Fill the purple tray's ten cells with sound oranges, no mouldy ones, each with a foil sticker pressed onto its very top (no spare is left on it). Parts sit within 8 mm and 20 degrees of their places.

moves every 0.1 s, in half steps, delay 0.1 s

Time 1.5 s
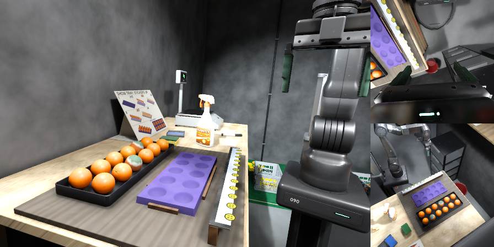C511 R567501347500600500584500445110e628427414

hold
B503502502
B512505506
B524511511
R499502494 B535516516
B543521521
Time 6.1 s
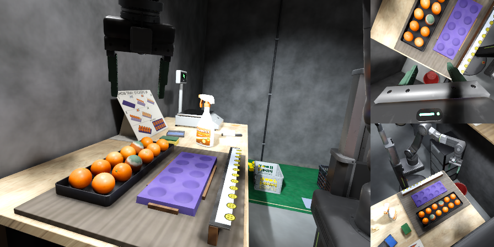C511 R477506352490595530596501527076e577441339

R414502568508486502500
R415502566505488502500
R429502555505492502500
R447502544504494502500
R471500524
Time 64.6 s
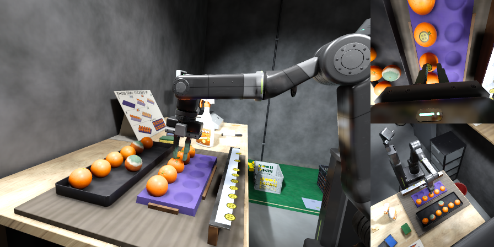C511 R501560408490599503595510471024e588483365

R508474497501500503500
R519448491504500506500
R549448479506500516500
R577468467508500526500
R587482463509500533500
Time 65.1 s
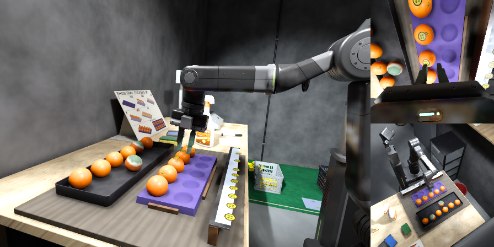C511 R506552406484599505594517471024e597479362

R585490464510500535500
R581494467512500536500
R579496468513500534500
R579496466511500534500
R582498465510500535500
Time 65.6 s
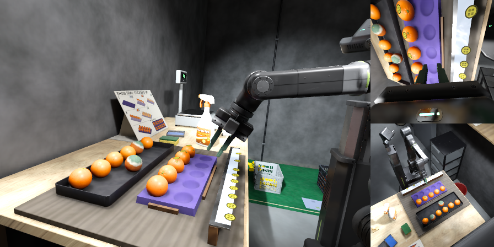C511 R528549396453587515583549474024e637474351

R584514466510500535500
R576532469508500530500
R547544480506500520500
R517548492504500511500
R499532497
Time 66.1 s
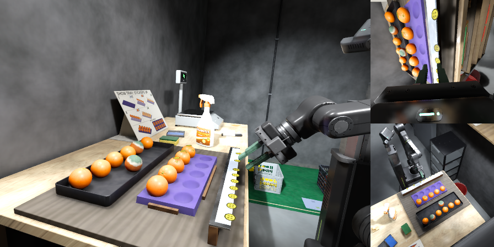C511 R548555389430568522565573480024e669482346

R498512499
R499500497500500500500
R501500498
R498502499
R490510502502500501500
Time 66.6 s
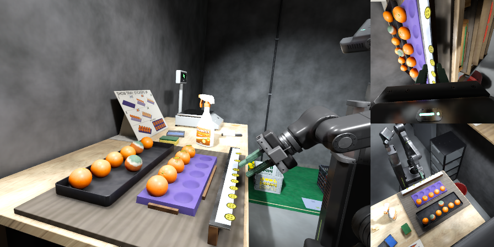C511 R548559388429567522564574480024e668481346

R483516503
R483516503
R486512502
R492506503
R495500502
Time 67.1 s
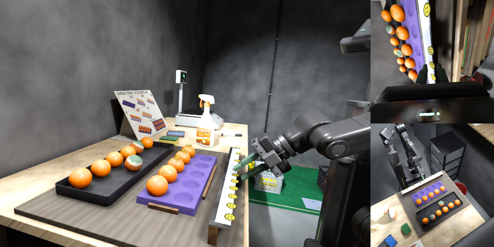C511 R545562389429567522564574481024e661479347

R496496500
R494492499
R493486501
R493478501
R491464500
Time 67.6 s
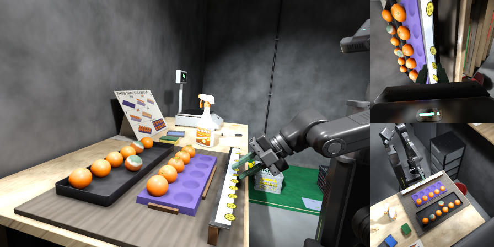C511 R543561390429567522564574481024e660479347

R487450500499500497500
R462448500497500492500
R433458502496500489500
R412478504497500488500
R408494504496500485492
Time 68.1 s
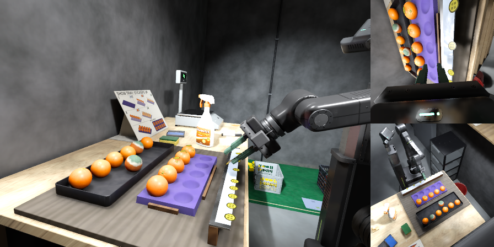C511 R535549390432571521567571479024e656477348

R408502504494500484500
R408502504496500485500
R409502502496500485500
R409502502496500485500
R409502502495500487500
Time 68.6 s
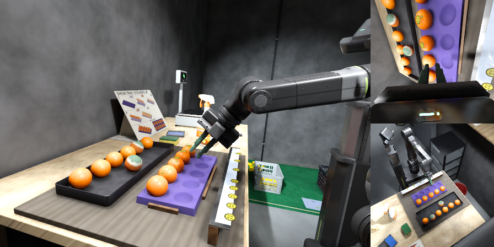C511 R509549392444581518577559476016e626474353

R413502502496500489500
R435508503497500492500
R458516501499500493500
R481520498496500485500
R500526496490500473500
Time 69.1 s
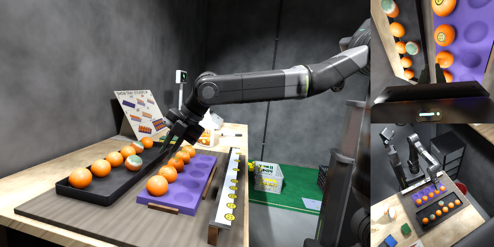C511 R489552393453587515583549474016e602478356

R519526493489500466500
R527522490491500467500
R521512492494500480500
hold
hold
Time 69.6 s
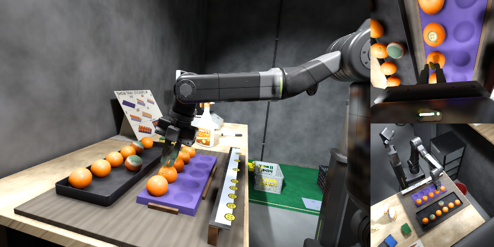C511 R492558391476597508593525471016e592481358

hold
R505500498496500489500
R509504500492500479500
R508506502494500480500
R507506499497500488500
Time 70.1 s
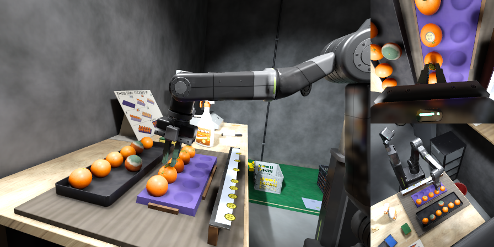C511 R493558391484599505594516471016e588482359

R505508498498500495500
R503510499
hold
R503506499
R505506498
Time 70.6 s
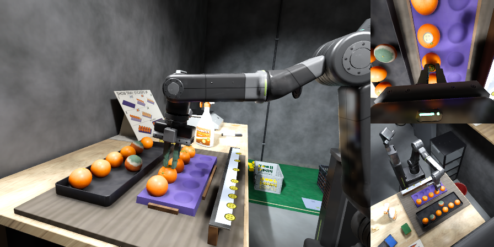C511 R494560391490599503595511471016e586483359

R508506497500500500508
hold
hold
hold
hold
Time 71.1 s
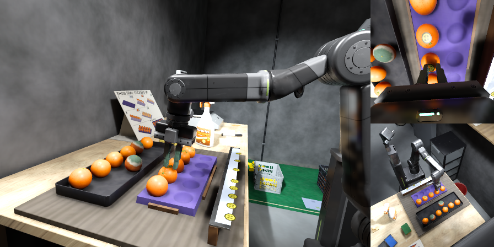C511 R495560391489599503595511471024e586483359

hold
R503494499
R503488499
R505490498
R508498497
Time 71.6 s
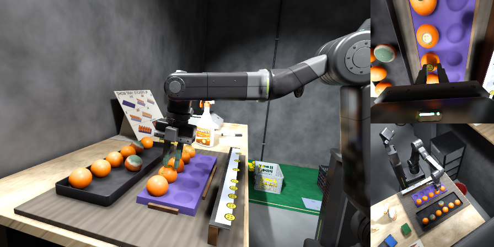C511 R495559391490599503595511471024e587483359

R506506496
R503508497
R503506499
hold
hold
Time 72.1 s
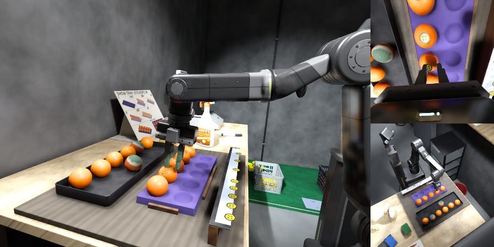C511 R496560390490599503595511471024e588482359

R506472496502500501500
R518446490502500505500
R548448478505500518500
R578468465508500526500
R589482459510500531500
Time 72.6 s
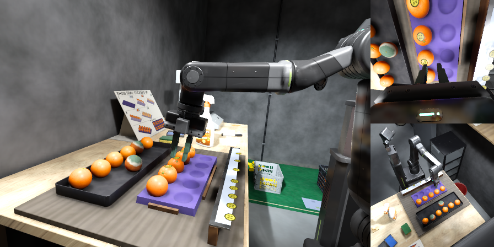C511 R502551387481598506594520471024e597479357

R584492461510500535500
R579496461510500535500
R578496463512500536500
R578496463512500536500
R581498462510500535500
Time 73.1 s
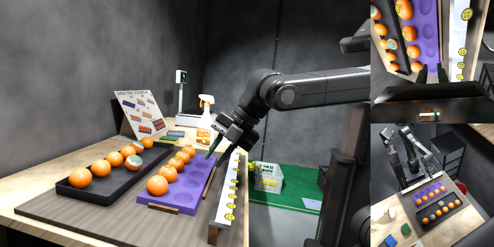C511 R525549377450585516581552475024e637474352

R581514462509500533500
R575532466510500531500
R546546477508500521500
R516550490503498512500
R500534496
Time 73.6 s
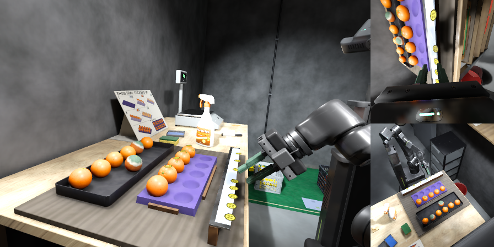C511 R542556369430568522565574480024e667481360

hold
hold
hold
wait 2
R498500499
hold
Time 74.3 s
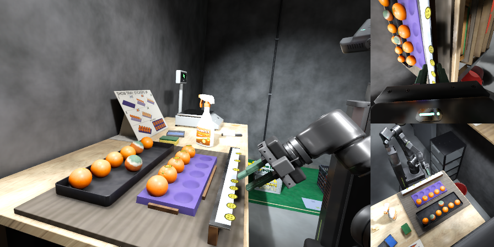C511 R542559369429567522564574481024e665481359

R498500499
hold
hold
R490510502
R483518503500502500500
R483518503
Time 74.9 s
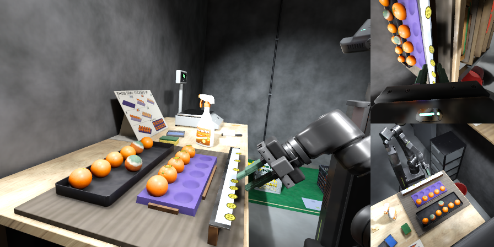C511 R541560369429567522564574481024e664480358

R488512503
R492506503
R495500502
R496494500
R494492499
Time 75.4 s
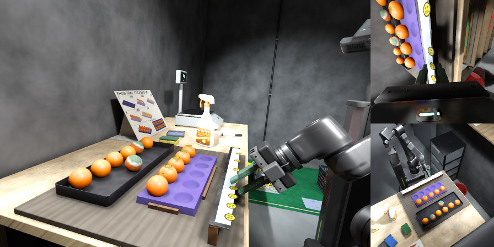C511 R538563370429567522564574480024e658478356

R493486501
R490478502
R488458501499500497500
R479440502498500495500
R448448503498500490500
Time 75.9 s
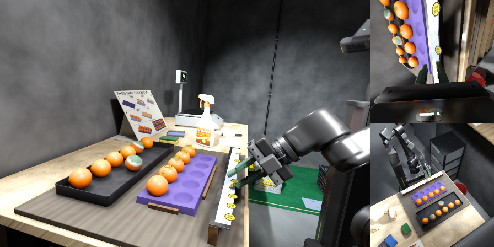C511 R535557371430567522564574480024e659478357

R416468506498500486492
R396486507495500482500
R392496510495500482500
R394502511495500482500
R395504509495500482500
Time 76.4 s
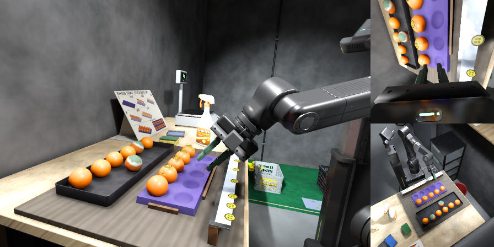C511 R513549372439577519574564477021e636474353

R395502509494500484500
R399504509496500485500
R420510507496500489500
R446516504497502492500
R476520500496502485500
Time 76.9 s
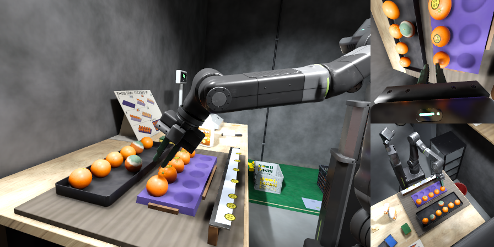C511 R486551375452586515583550475016e603477352

R498526495491500472500
R517526492489500466500
R527522490490500469500
R523510493494500480500
R510502498
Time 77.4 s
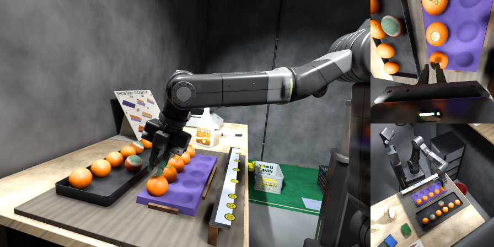C511 R486557374474596508592527471016e590481353

hold
hold
hold
hold
R503498499
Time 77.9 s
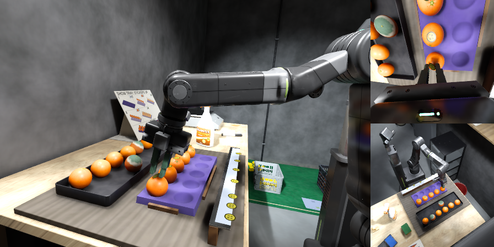C511 R487558374478597507593524471016e589482353

R504498500
hold
hold
hold
R505502498496498489500
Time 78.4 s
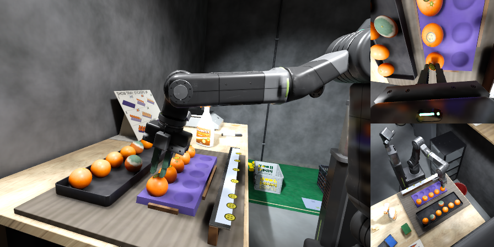C511 R487558374477597508593524471016e589482353

R510504498493498481500
R507506499493500481500
R507504499497500488500
R505508498
R503510499
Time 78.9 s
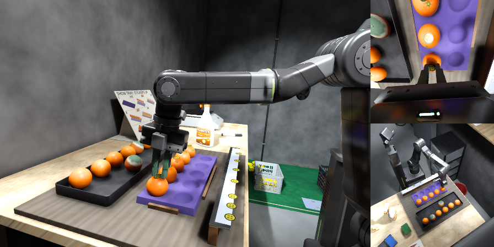C511 R488559374489599503595511471016e584484353

R501508498
hold
R505506498
R508506497498500499508
hold
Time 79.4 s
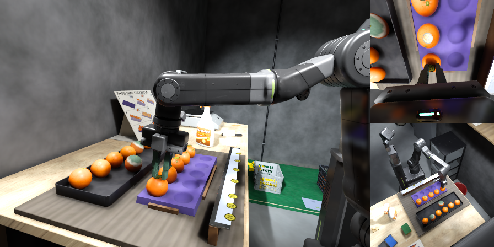C511 R489560374489599504595511471016e584484353

hold
hold
hold
hold
R503496499
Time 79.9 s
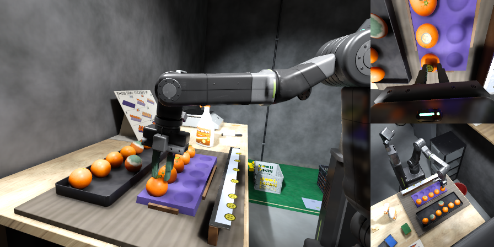C511 R489560373489599503595511471024e584484353

R503488499
R505490498
R508498497
R506506496
R503508497
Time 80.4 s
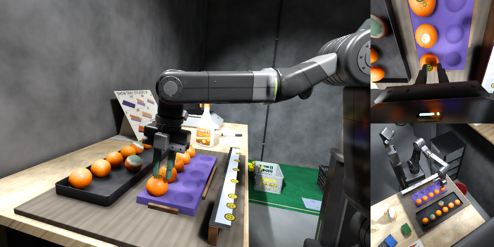C511 R490559373490599503595511471024e585483353

R503506499
hold
hold
R505476498
R505448498503498499500
R490430498509490500500
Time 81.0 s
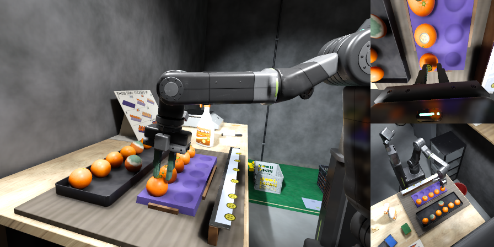C511 R490558373490599503595511471024e586483353

R470434497518482499540
R451460497522478499540
R442488498524476500540
R439506499524476500540
R443510500523476502540
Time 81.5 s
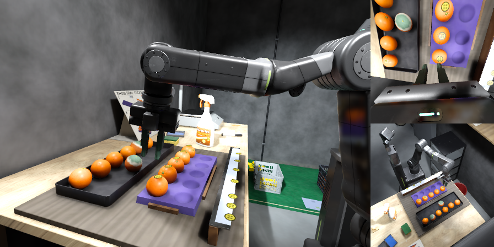C511 R481545372489598517598513488032e579486350

R447510500523474502523
R451510502524474500500
R449510501524474500500
R449508501525476503500
R450508499525476503500
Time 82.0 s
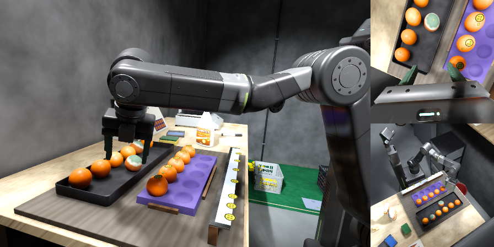C511 R466548373483592534598513515076e568493346

R450510499523474502500
R446512502524474500500
R444510503524476500500
R439512499523476502500
R437516498523476502500
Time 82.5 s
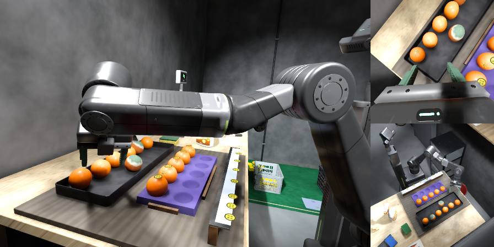C511 R451551373473583549591506540076e558501343

R445522499519480502500
R458524501513486501500
R479516502506492501500
hold
hold
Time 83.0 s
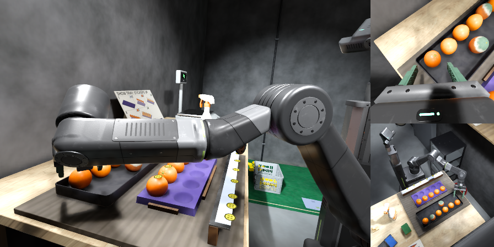C511 R438557372464575556584500554076e550509341

hold
R492518518501502503500
R482536536
R479546541
R482542536500500500477
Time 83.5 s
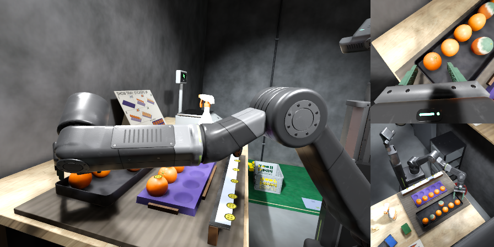C511 R435561376464574557584500554076e548511342

R489528524
R495512511
R500500504
hold
hold
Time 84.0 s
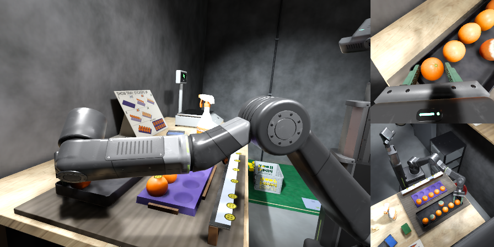C511 R432568382464574557584500554064e545515344

hold
R504498500500500500496
hold
hold
hold
R502468501
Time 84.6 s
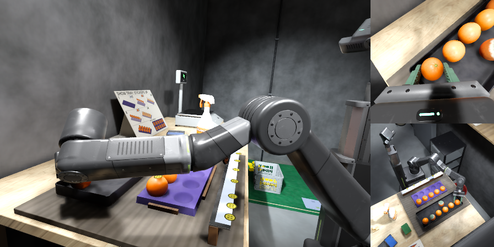C511 R432568382464574557584500554056e545515344

R504436500
R517414497
R531412494
R561436491
R590470486
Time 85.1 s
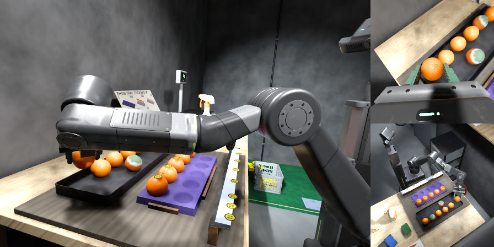C511 R437550381464574556584500554056e548511344

R605488482
R605496482
R604500484
R605500482
R606498480
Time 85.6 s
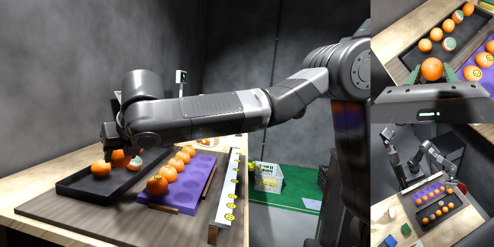C511 R465549376463574557584500554056e573490344

R605498482
R604500484
R604500484
R602506483
R593518483
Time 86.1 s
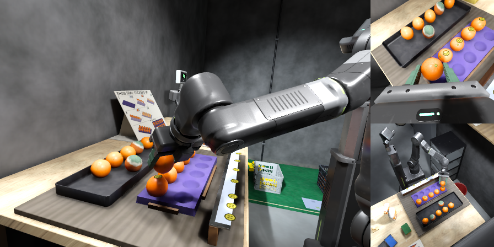C511 R493549371463574557584500554056e599479346

R562534489
R529544494
R510530498
hold
hold
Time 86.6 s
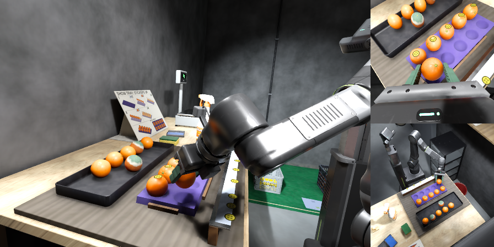C511 R504557369464574557584500554056e608476347

R503498499
R503502499
R500516500
R499532502
R500540500
R502536501
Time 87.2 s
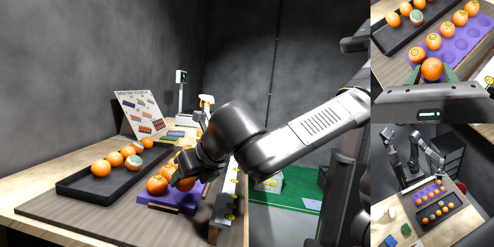C511 R504561370464574556584500554056e606477346

R503528499
R503518499500500500514
R503508499
hold
hold
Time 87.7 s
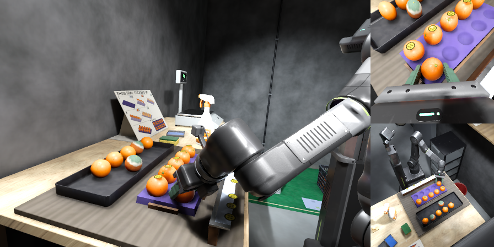C511 R504568370464574557584500554056e603478346

hold
hold
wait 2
R513476482
R519452467
R498438471
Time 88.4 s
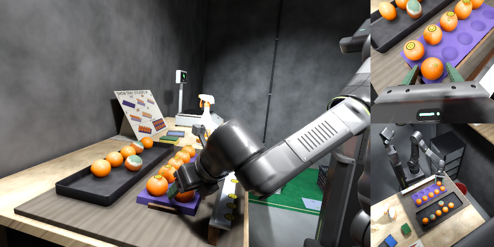C511 R505566368464574557584500554070e604477346

R464442488496502498506
R430462514494504495500
R411482536494504495500
R404494546493504497500
R406494547493502497500
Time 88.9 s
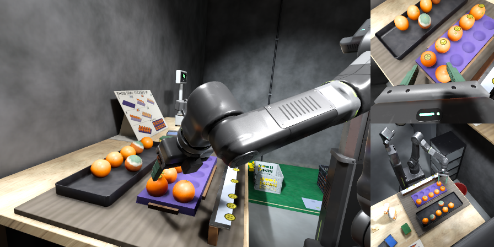C511 R493554368467577554585500552076e598479345

R406494547491502496500
R406496547491504496500
R404496546493504497500
R405494544493504497500
R407496545493504497500
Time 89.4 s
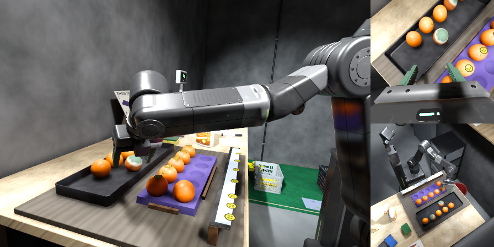C511 R466553381473583549587500549076e572490347

R409498544495504498500
R425506538496502498500
R448514527
R474508513499500502500
hold
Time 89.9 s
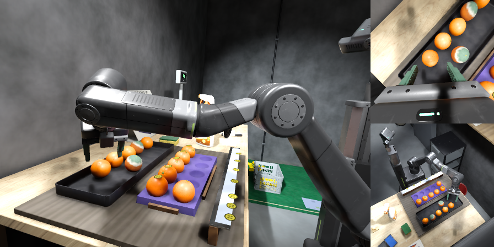C511 R444555392477586545588499547076e549510352

R502498501
R502498501
R501502503
R495522511
R489544524498500499500
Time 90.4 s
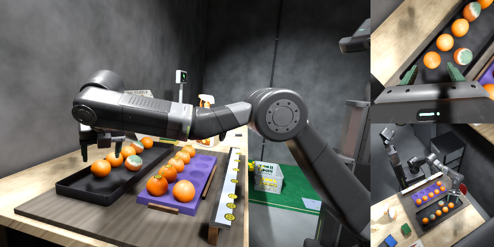C511 R443555392476586545588500547076e548511352

R487554529
R488550527500500500477
R493532515
R498514508
hold
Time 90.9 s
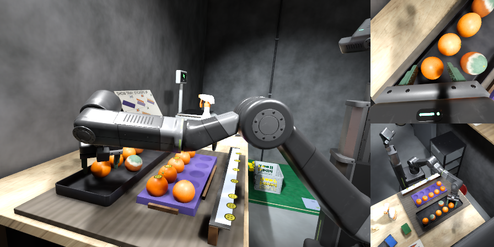C511 R440568398477587544588500547076e543516355

R502500501
hold
hold
hold
hold
R503468499
